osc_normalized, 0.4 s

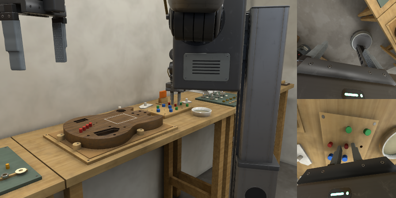R 231 -639 44, 0 0 -100, -98 21 0, 29. L 322 460 403, 0 0 -100, 0 -100 0, 110. Base. Camera 33 863 443, 23 -94 -24, -97 -23 -1

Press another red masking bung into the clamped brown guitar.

[0.001, 0.004, -0.035, 0.000, 0.000, 0.000, 0.47, 0.000, 0.000, 0.000, 0.000, 0.000, 0.000, -1.00, 0.000, 0.000, 0.000]
